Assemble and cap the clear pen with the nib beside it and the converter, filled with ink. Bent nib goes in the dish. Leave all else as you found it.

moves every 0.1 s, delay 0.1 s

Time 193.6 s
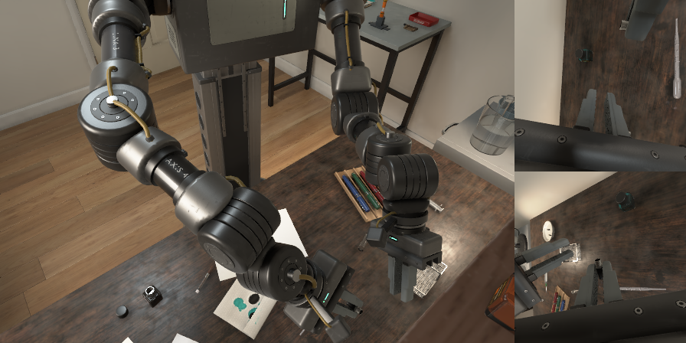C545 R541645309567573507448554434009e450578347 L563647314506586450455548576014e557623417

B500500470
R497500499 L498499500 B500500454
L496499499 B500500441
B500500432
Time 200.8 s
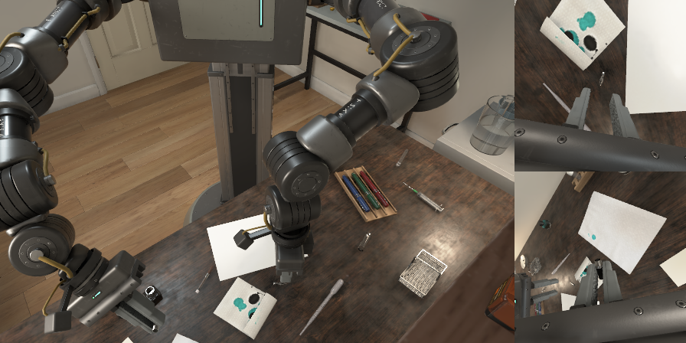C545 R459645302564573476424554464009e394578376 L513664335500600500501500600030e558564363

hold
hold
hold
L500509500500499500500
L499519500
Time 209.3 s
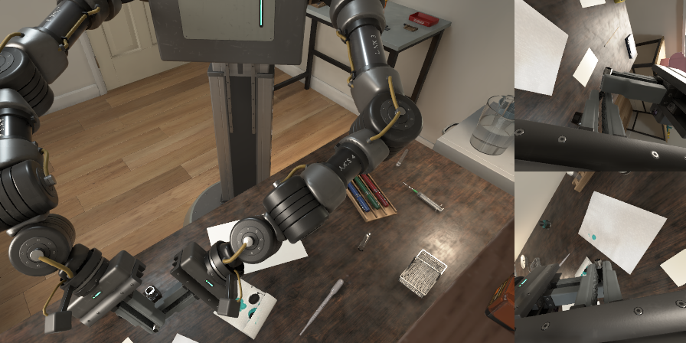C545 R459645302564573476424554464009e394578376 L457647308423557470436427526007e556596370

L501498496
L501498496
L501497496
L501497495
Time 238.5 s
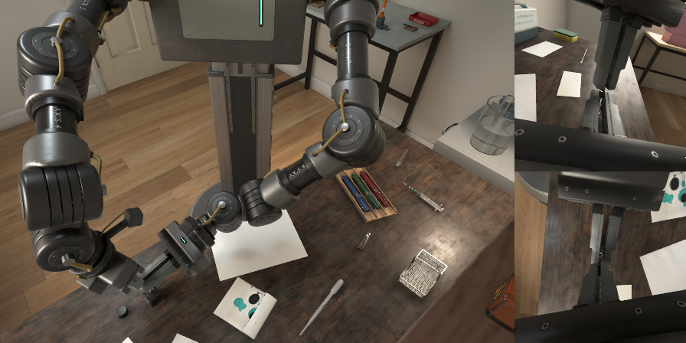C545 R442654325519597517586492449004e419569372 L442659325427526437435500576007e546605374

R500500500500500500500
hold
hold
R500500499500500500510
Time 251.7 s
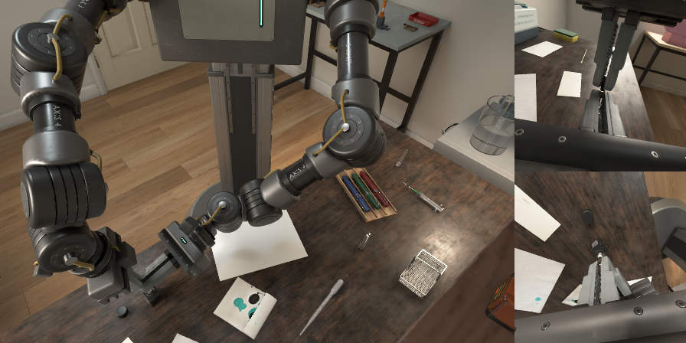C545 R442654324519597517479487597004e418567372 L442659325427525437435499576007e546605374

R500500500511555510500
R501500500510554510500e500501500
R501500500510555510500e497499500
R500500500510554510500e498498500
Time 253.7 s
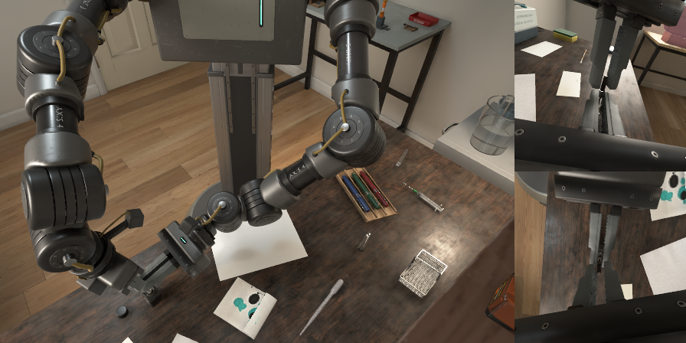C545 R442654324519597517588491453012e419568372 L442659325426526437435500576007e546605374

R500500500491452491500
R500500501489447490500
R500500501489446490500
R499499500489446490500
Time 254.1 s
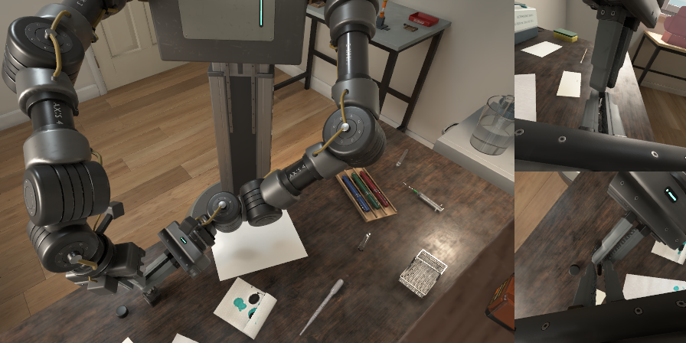C545 R442654324519597517594477524012e415563371 L442659325427526437435500576007e546605374

R500500500490446490500
R500499500490446490500e499494500
R501500501490445490500e501498500
R500500500489446490500e499501500
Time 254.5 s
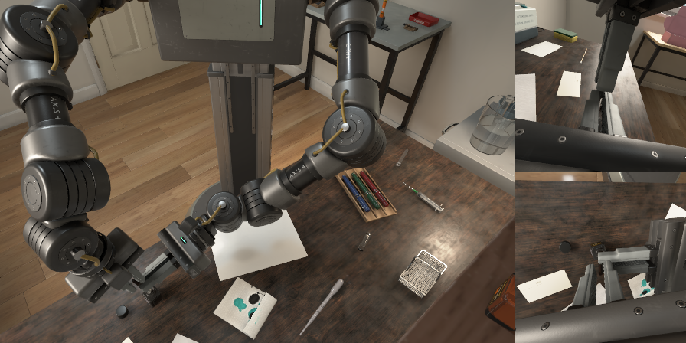C545 R442654325519597518547475584012e414561371 L442659325427525437435500576007e546606374

R500500500489446490500e499499500
R500499500489446490500e499500501
R500500500489446491500e500499500
R500500500489445490500e500502500
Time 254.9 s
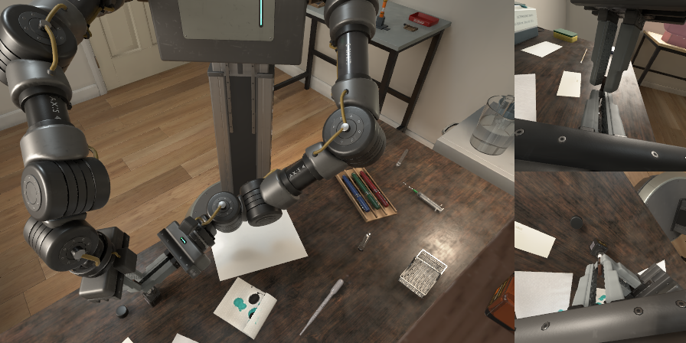C545 R442654324519597517473488596012e414561371 L442659325427526437435500576007e546605374

R500500500489445490500e500503500
R500500500490446490500
R500500500490446491500e502498500
R500500500489446491500e500500500
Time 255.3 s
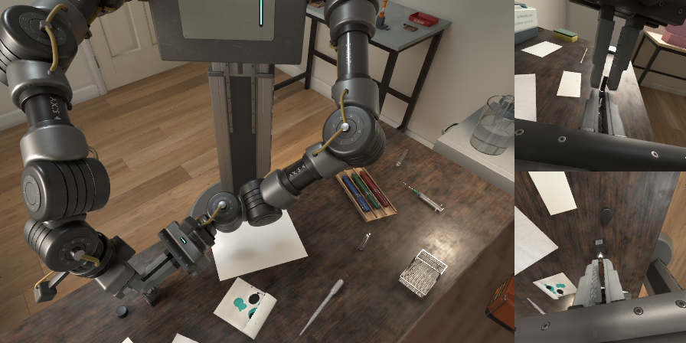C545 R442654324519597518414508550012e415560371 L442659325427526437435500576007e546605374

R500499500489446490500e498501500
R499499500489445490500e498500501
R500500501490446490500
R500500500490445490500e502500501
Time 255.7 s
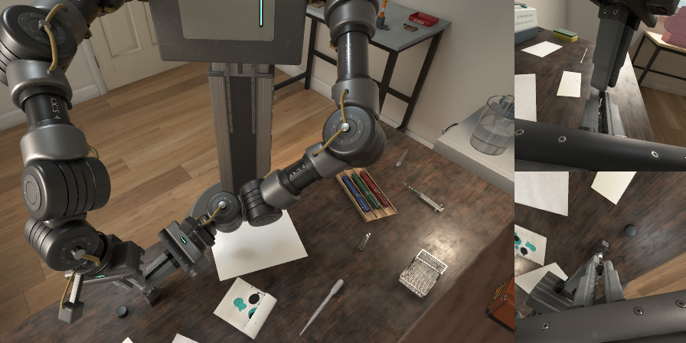C545 R442654325519597517406523474012e414560371 L442659325427526437435500576007e546605374

R500500500490446490500e501500499
R501500500490446490500e501501500
R500499500489446490500e498500500
R500499500489446490500e499501500
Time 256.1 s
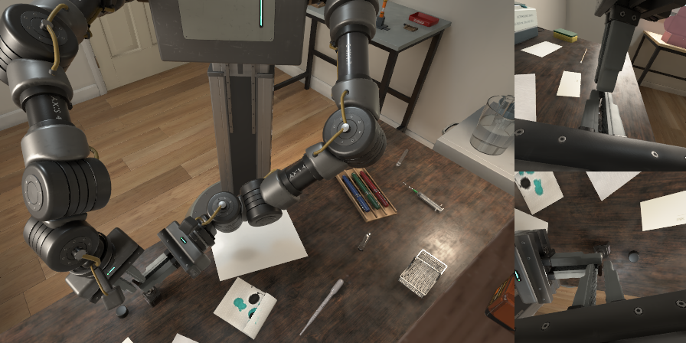C545 R442654324519597517454524414012e414560371 L442659325427526437435500576007e546606374

R500500500492457492500
R500501500496477496500
hold
hold
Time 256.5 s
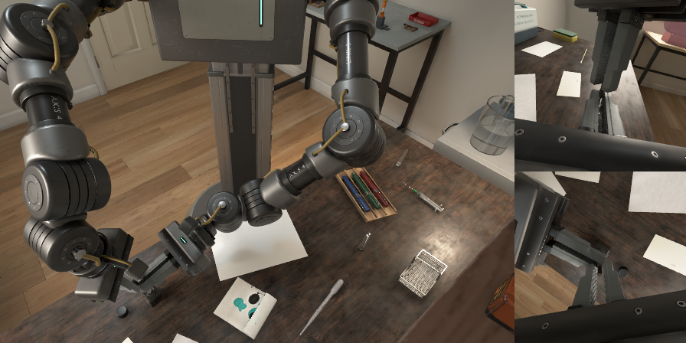C545 R442654324519597517493519402012e415560371 L442659325427525437435500576007e546605374

R500499500500501500497
hold
hold
R500500501500500500497
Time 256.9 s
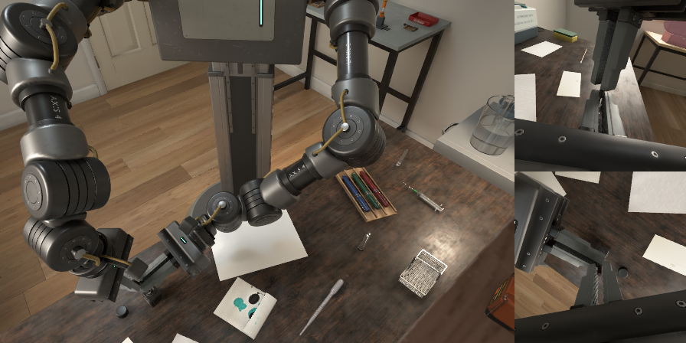C545 R442654324519597517492519402009e414560371 L442659325427526437435500576007e546605374

hold
hold
R500500500502511502500
R500500500506532506500
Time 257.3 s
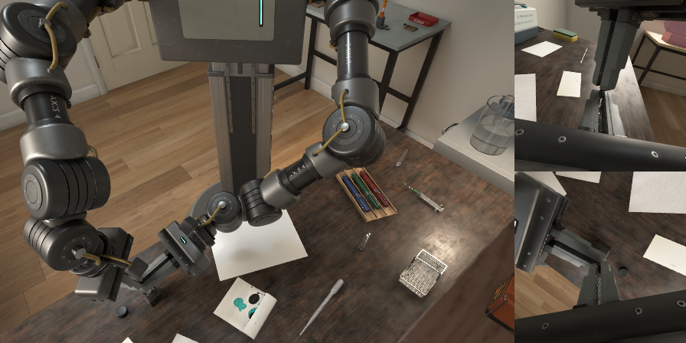C545 R442654325519597517487520403005e414560371 L442659325427526437435500576007e546605374

R500500500509548509500
R500500500510554510500e507517500
R500500500510554510500
R500501500511554509500e509512501
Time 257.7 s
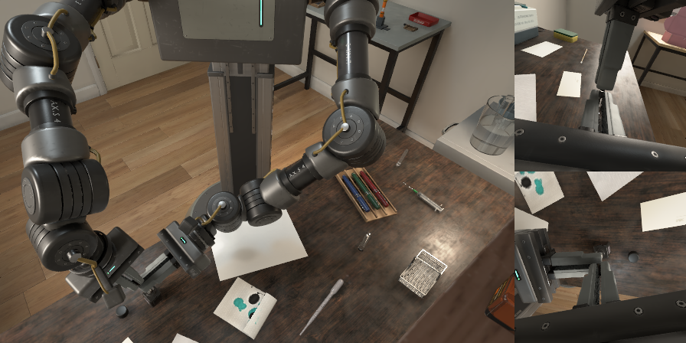C545 R442654325519597517425525439005e417566371 L442659325427526437435500576007e546605374

R500500500510554509500e504505500
R500500500510554510500e501502500
R500500500511554510500e501499500
R500500500511554510500e500498500
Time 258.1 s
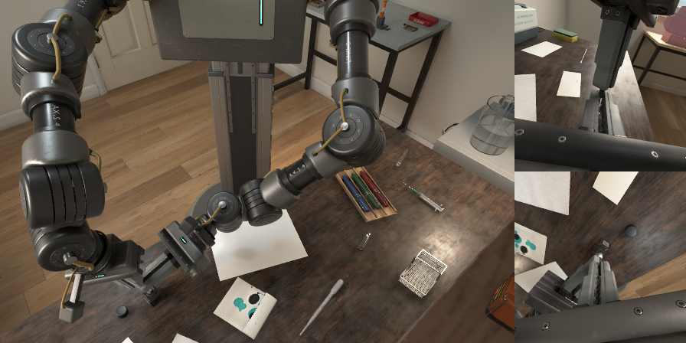C545 R442654325519597517402517512005e418567372 L442659325427526437435500576007e546606374

R501500500510554510500e498499500
R501500500510554510500e500501500
R500500500511555510500e502500500
R500500500511555510500e502499500
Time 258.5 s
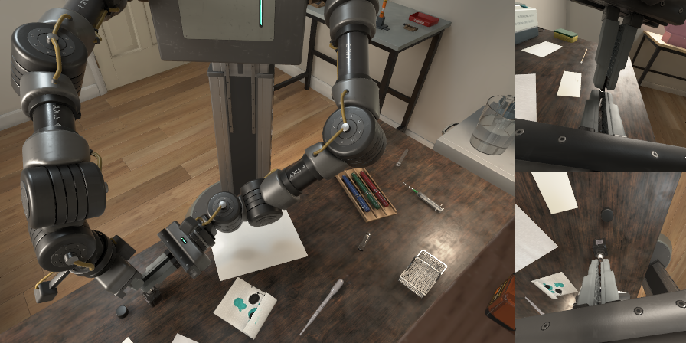C545 R442654324519597517437498577005e418567372 L442659325427526437435500576007e546606374

R500500500510555510500e499501500
R500500500510555510500e499501500
R500500500510554510500e501501500
R500500500510553509500e500501500
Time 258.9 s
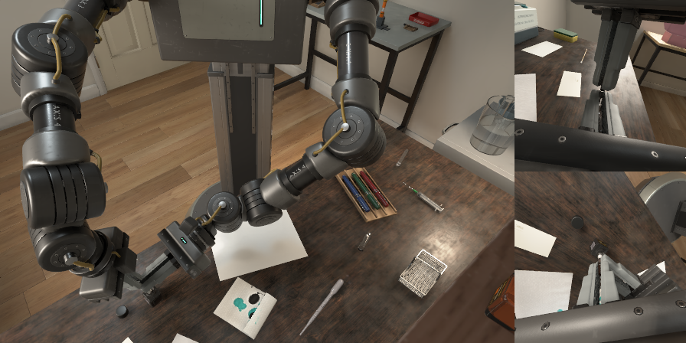C545 R442654324519597517509481598005e418567372 L442659325427526437435500576007e546605374

R501500500511555509500e499499500
R500500500511554510500e500497500
R500500500511554510500e500498500
R501500500510554510500e500501500
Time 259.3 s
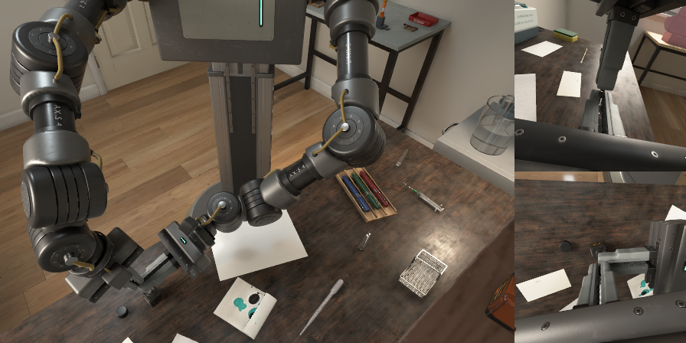C545 R442654325519597518576474560005e418566371 L442659325427526437435499576007e546605374

R501500500510555510500e500502500
R500500500510555510500e500502500
R500500500510555510500e501502500
R500500499510554509500e502503500
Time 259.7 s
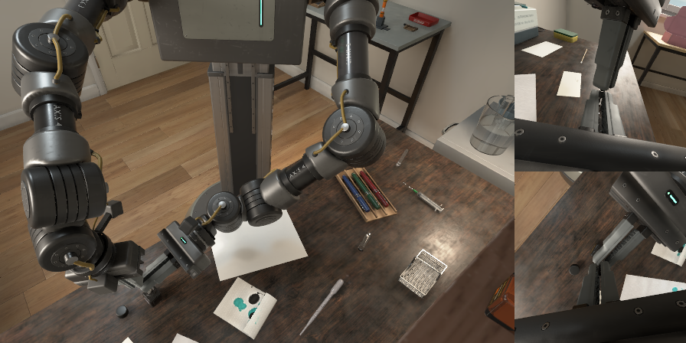C545 R442654325519597517598484486005e418567372 L442659325427525437435500576007e546605374

R500500499508543507500
R500500500504523504500
hold
hold
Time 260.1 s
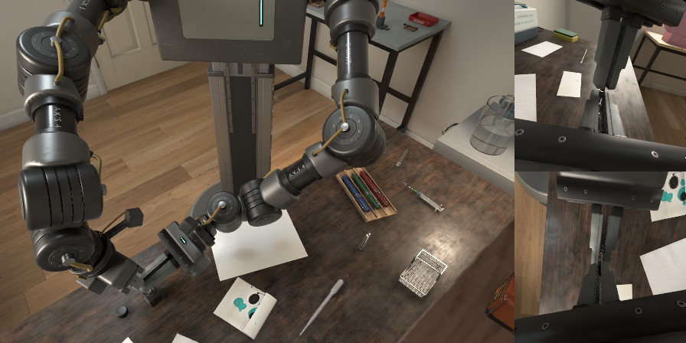C545 R442654325519597517586492449005e419568372 L442659325427525437435500576007e546605374

R500500500500500500500
hold
hold
R500500499500500500508
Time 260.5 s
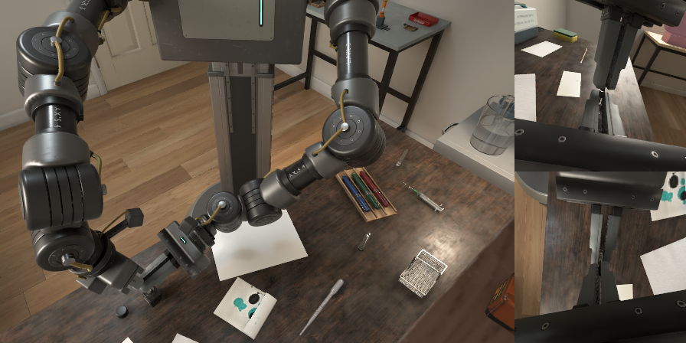C545 R442654325519597517586492449005e419569372 L442659325427526437435499576007e546605374

hold
hold
R500500500
R500500501499496499500
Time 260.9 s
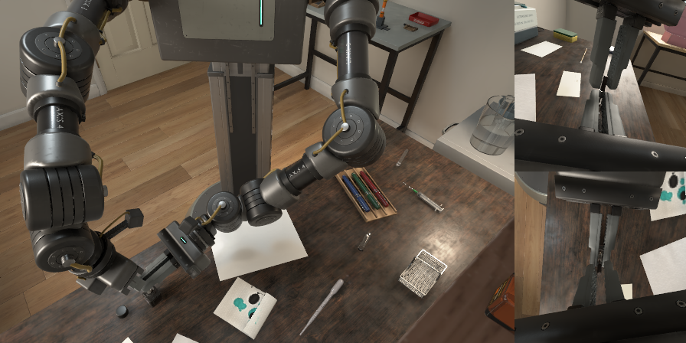C545 R442654324519597517586492449013e420569372 L442659325426525437435500576007e546605374

R500500501496478496500e491493499
R500500500492459493500
R500500500490448491500
R500499500489446490500
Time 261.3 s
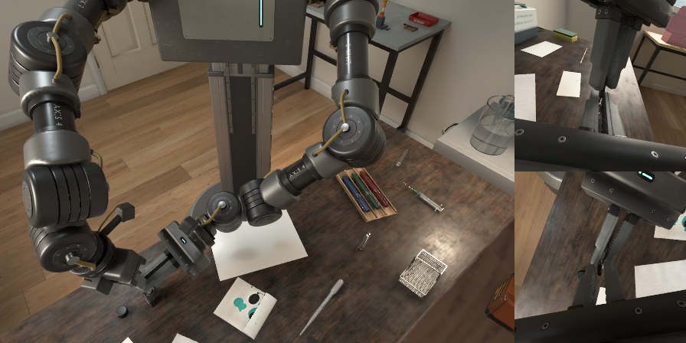C545 R442654324519597517598482494013e416565371 L442659325427526437435500576007e546605374

R500499500490446490500
R500500500490446490500
R500500500489446490500e497494500
R500500500489446490500
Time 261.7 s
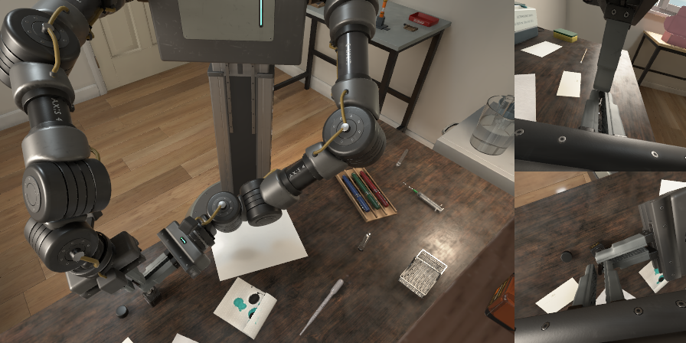C545 R442654324519597517570474566013e414561371 L442659325427526437435500576007e546605374

R500500500490446490500e500498500
R500500501490445490500e501502500
R500500500489446490500
R500499499489447490500e499498500
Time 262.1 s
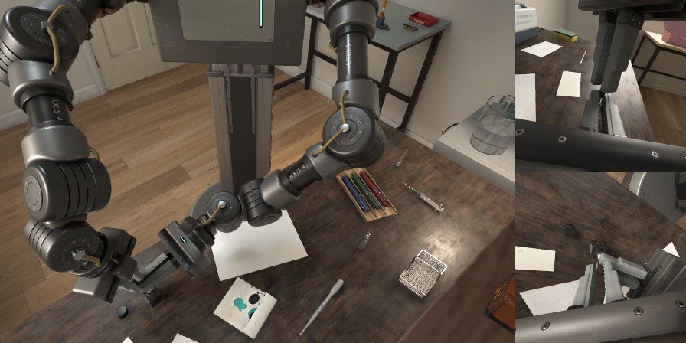C545 R442654324519597517501482598013e414560371 L442658325427525437435500576007e546605374

R500500501489446491500e500501500
R500499500489446490500e501504500
R500500500490446490500
R500500500490445490500e502500500
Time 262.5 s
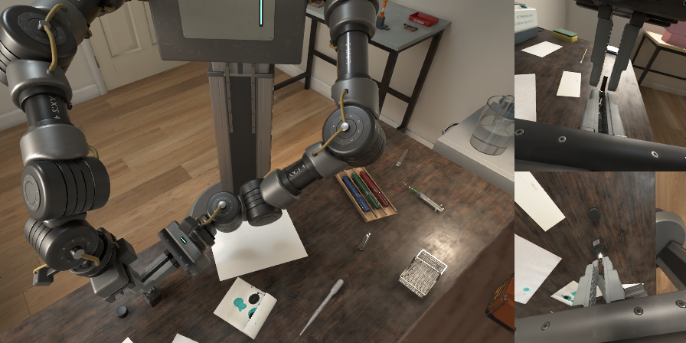C545 R442654324519597517432501573013e414561371 L442659325427526437435500576007e546605374

R500500501489445491500e500502500
R500500500489446490500
R500500500489445490500e498497500
R500500500490445490500e501499500
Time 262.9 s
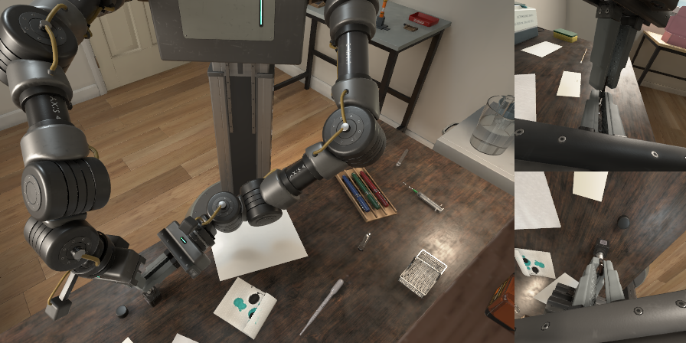C545 R442654325519597517402519504013e414560371 L442659325427526437435500576007e546605374

R500499500489446490500e499502500
R500500500489446490500
R500499500489446490500e499500500
R500501501490445490500
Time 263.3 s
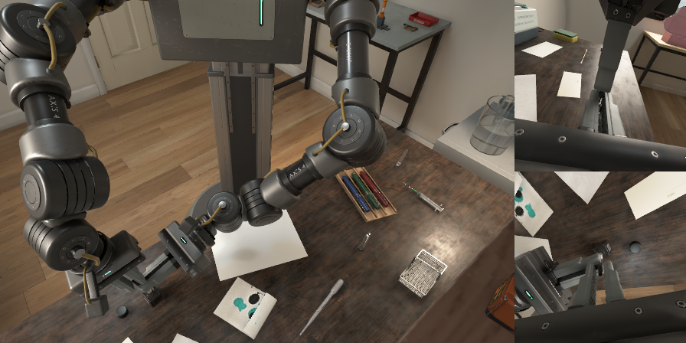C545 R442654325519597517431525433013e414560371 L442659325427526437435500576007e546605374

R500500500490445490500e502502500
R500500500490449491500e500501500
R500500500493467494500
hold
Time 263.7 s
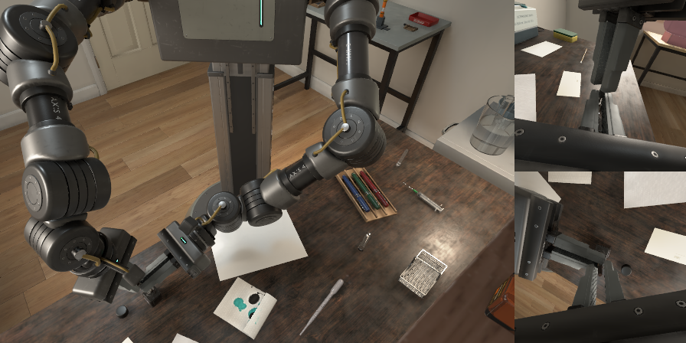C545 R442654324519597517490519402013e414560371 L442659325427526437435500576007e546605374

hold
R500500500500500500497
hold
hold
